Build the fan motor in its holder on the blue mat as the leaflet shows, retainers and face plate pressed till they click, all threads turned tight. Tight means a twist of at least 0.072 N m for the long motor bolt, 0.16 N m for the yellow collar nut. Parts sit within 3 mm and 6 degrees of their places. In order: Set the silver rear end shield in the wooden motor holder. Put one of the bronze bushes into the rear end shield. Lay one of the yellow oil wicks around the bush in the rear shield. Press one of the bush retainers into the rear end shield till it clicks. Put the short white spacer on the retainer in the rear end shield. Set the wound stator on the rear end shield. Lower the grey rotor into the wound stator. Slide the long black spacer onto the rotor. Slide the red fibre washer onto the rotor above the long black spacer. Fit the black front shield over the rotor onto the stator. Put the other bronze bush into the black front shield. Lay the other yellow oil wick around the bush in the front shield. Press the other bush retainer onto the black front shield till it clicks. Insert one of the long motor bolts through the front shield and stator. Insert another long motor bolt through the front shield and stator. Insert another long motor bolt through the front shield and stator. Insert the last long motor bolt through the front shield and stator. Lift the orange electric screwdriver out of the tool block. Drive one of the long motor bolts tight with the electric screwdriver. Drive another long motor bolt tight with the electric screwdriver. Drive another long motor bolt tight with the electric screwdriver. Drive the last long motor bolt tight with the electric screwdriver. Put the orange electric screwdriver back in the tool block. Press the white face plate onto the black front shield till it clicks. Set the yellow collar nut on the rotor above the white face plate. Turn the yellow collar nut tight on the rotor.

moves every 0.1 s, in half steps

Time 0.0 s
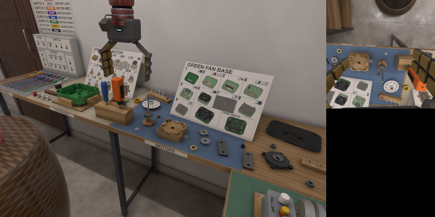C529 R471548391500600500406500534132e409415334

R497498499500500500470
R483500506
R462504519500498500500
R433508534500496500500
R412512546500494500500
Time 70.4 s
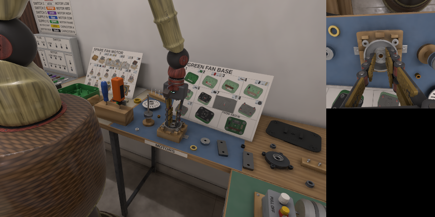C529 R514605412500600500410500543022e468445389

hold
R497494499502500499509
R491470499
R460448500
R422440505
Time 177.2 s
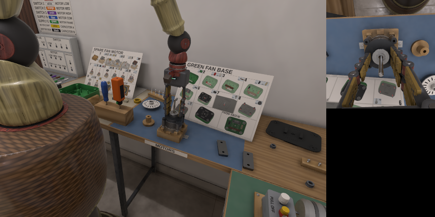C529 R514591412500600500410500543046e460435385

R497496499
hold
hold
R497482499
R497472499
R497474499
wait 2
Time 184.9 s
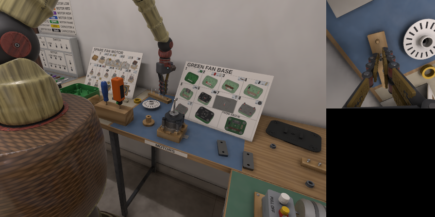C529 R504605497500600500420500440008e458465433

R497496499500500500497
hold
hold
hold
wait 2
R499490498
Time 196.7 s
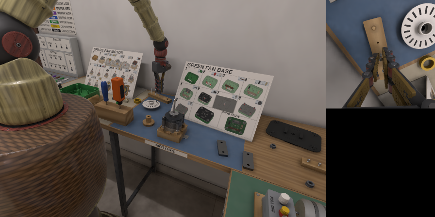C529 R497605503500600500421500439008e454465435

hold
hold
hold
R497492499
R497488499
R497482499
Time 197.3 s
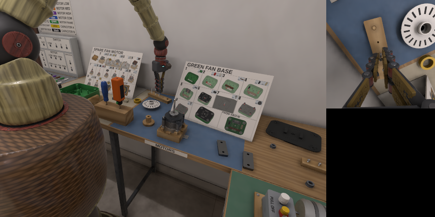C529 R497604503500600500421500439007e454465435

R499478498
R499474498
R499470498
R499458496500502500500
R501442491500506500500
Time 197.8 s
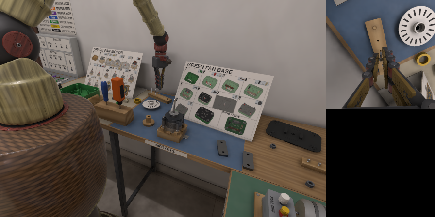C529 R497598503500600500421500439007e453461433

R510430467500510500500
R520428439500512500500
R529440415500514500500
R535456402500516500500
R537474395499516503500
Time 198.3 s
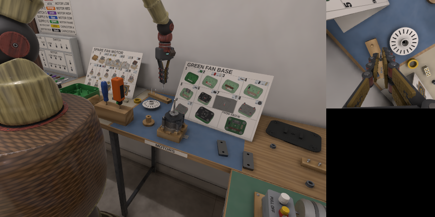C529 R504582485501600501414501450008e453447421

R539482395498516501500
R539486393498516501500
R539486393498516501500
R538486391498516501500
R539488393497516499500
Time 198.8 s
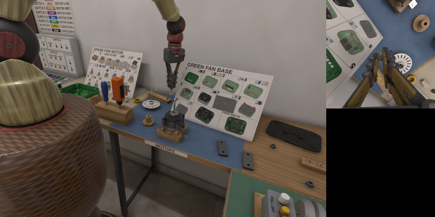C529 R514579458500600501407500462007e457439406

R537488393497516499500
R537486393497516499500
R534486392498516501500
R532486391498516501500
R525488389497516499500
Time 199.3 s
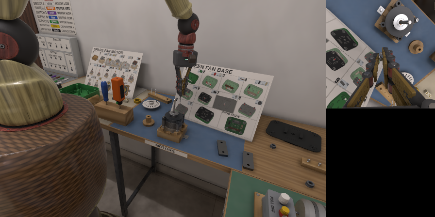C529 R523577433499600501403500475007e459435392

R516488389499516498500
R498488391499516498500
R480488395497514499500
R464496409497514499500
R459504427498512501500
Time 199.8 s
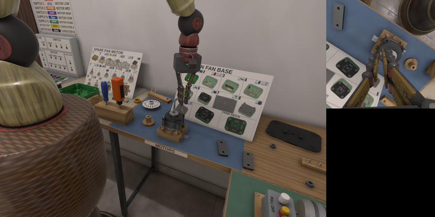C529 R522575407500600501401501488007e455429378

R467516452498508501500
R481522473498506501500
R490518489
hold
hold
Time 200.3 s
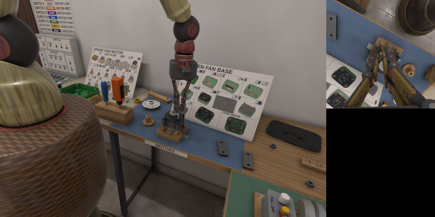C529 R518579400500600500400500493007e455429376

hold
hold
R499500498
R499506498499500498500
R497510499
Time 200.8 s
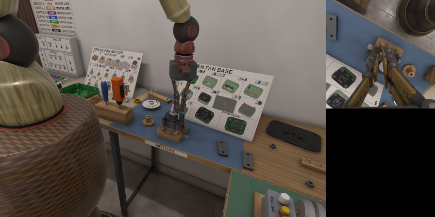C529 R518580400501600500400501492007e455429376

R496508499501500497500
R496506499
R497504499
R497502499
hold
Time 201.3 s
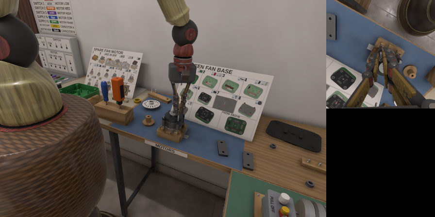C529 R518582400501600501400501493007e456430376

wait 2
R497500499
R497504499
R497508499
R497508499
R497508499
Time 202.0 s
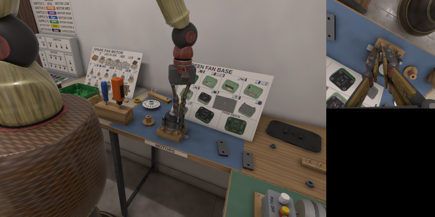C529 R518584400501600501400501492007e457431377

R497508499
R497508499
R497508499
R497508499
R497510499
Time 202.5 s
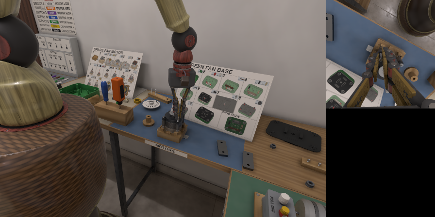C529 R518587400501600501400501492007e459433377

R496510499
R496510499
R497508499
R497508499
R497508499
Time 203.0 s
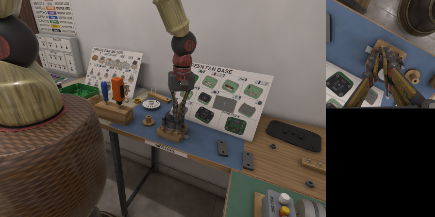C529 R518590400501600501400501492007e461435378

R497508499
R497506499
hold
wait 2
R497496499500500500509
hold
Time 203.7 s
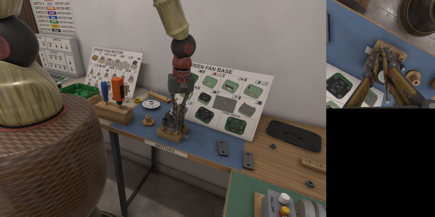C529 R517592400501600501400501492007e462436379

R497494499
hold
R497496499
hold
hold
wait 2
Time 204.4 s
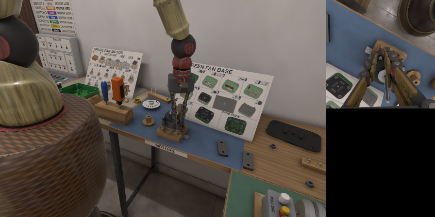C529 R517592400501600501400501492017e462436379

R492474501500508500504
R482454504500518500500
R462450512500528500500
R437466521500534500500
R427482528500538500500
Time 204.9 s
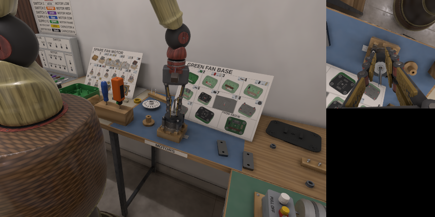C529 R511584402502600500400501510021e453430378

R426492531500538500500
R432500537501538502500
R439502545501538502500
R449504557501540502500
R460504566501538502500
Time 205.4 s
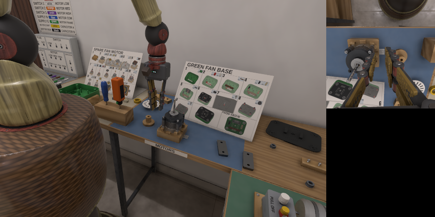C529 R496584411502600499408502539021e445428382

R472506574503538501500
R481506576503538501500
R488504578503540501500
R494504578503540501500
R496504579503538501500
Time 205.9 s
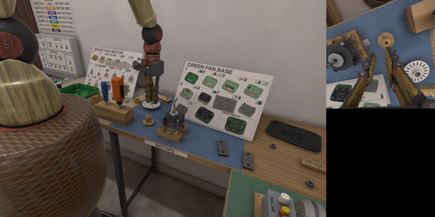C529 R490587432501600499429501571021e445431393

R498506578503538501500
R501504580502538499500
R502504577502538499500
R502502577502538499500
R500504578503538501500
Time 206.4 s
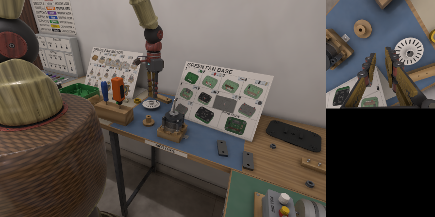C529 R490588453501600499457501590021e447436404

R500504578503538501500
R500504578502538499500
R502504577502538499500
R500506578502538499500
R502504577502538499500
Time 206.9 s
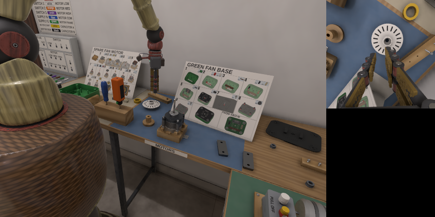C529 R491590471500600499486501599021e448443416

R500504578502538499500
R502504577502538499500
R500506578502538499500
R502508577502540499500
R500510576502538499500
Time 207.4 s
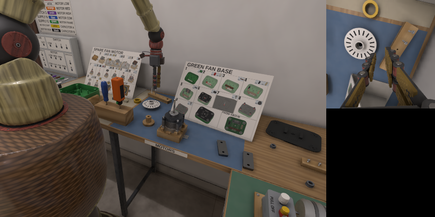C529 R491593493500600499524501597021e449452427

R501512573502538499500
R501516567502536499500
R500520551502530499500
R500522532502520499500
R500514513504510499500
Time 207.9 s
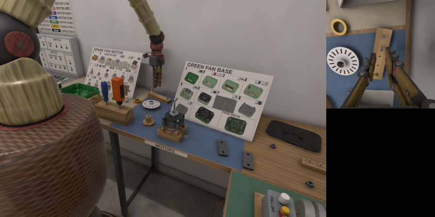C529 R491598509500600499550501587021e450463437

hold
R499494498
R499494498500500500500
hold
hold
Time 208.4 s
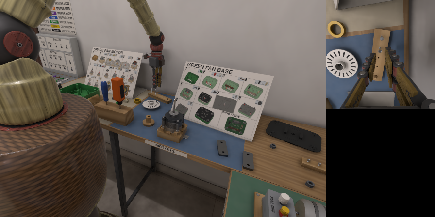C529 R492599509500600500551500586021e450463437

R499498498
hold
hold
R501496496
hold
hold
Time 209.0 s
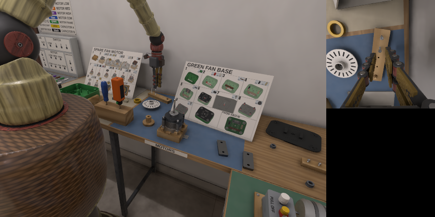C529 R492599509500600500551500586021e450463437

hold
R499508496
R498518492
R498524492
R499520496
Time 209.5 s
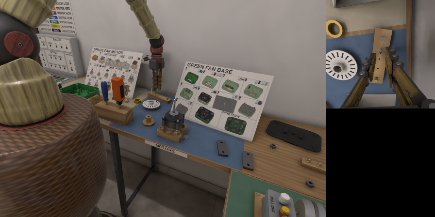C529 R492603508500600500551500586021e451465438

R499514498
R499506498
R499500498
hold
R499496498500500500486
R499496498
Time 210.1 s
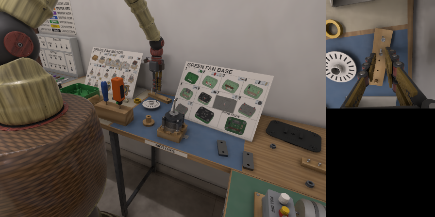C529 R492605508500600500551500586021e451467438

hold
hold
hold
hold
R499496498502500499497
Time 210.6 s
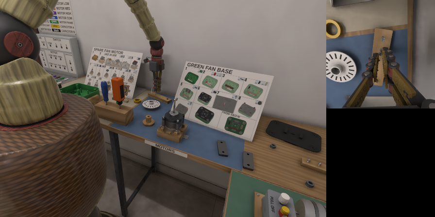C529 R492605508500600500551500586008e451467438

R499496498502500499497
hold
hold
R497492499
R497486499
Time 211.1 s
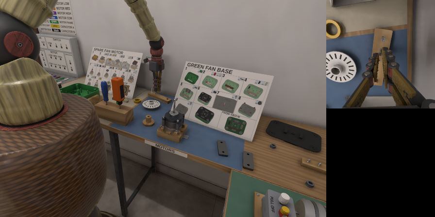C529 R492604508501600500551499586007e451466438

R499480498
R499478498
R499476498
R499470498
R500458494499498503500
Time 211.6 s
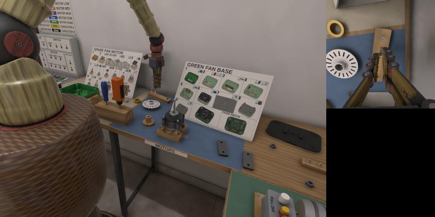C529 R492599508501600500551499586007e450463437

R504448486499492503500
R514444458500482500500
R525446429500474500500
R533454407500470500500
R537466402500468500500
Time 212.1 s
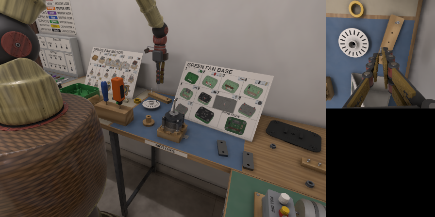C529 R497587494500600501534499594007e451451426

R538476397498468501500
R538480397498468501500
R536480398498468501500
R535482396497468499500
R536482398497468499500
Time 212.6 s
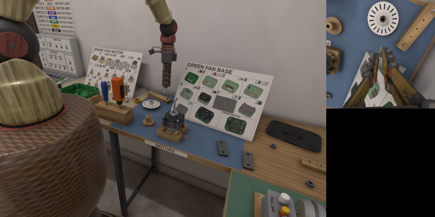C529 R507582468500600501506499600007e454442411

R536480398498468501500
R536480398498468501500
R538482397499468498500
R536482398499468498500
R536482398497468499500
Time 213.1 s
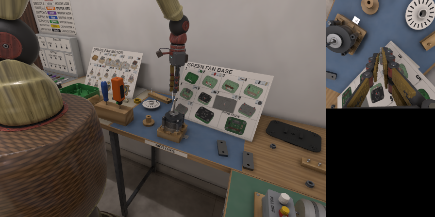C529 R517578442500600501478499598007e456436397

R536484398497468499500
R535486400498470501500
R530492410498472501500
R526498424497476499500
R516510446497482499500
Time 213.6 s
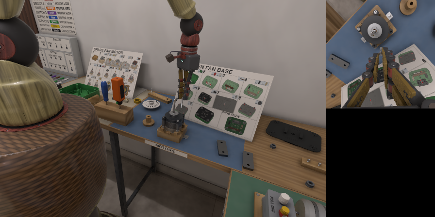C529 R525577420500600501455499589007e459433386

R510514467497488499500
R503512484
hold
R497496499500500500500
R497494499
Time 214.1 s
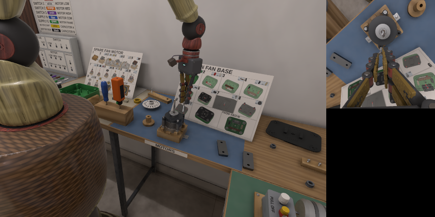C529 R526579417500600500452500587007e461434384

hold
hold
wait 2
R496496501
hold
hold
